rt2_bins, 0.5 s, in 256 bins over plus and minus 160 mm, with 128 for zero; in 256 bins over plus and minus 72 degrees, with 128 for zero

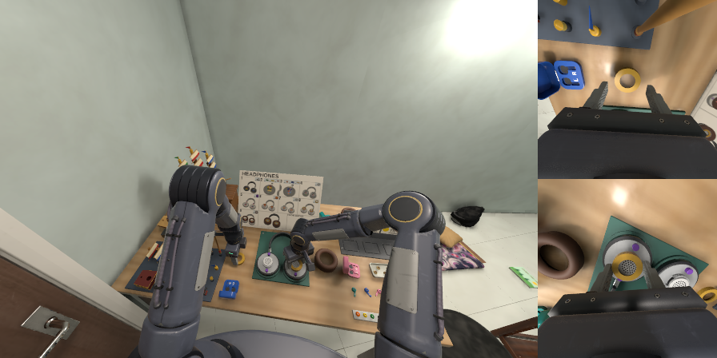R 433 -58 59, 0 0 -100, -48 88 0, 54. L 447 197 52, 0 -1 -100, 100 -1 0, 69. Base. Camera 59 11 808, 77 10 -63, 12 -99 0

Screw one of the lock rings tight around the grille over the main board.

0 129 127 129 128 128 128 139 128 128 128 128 128 128 95 128 128 128
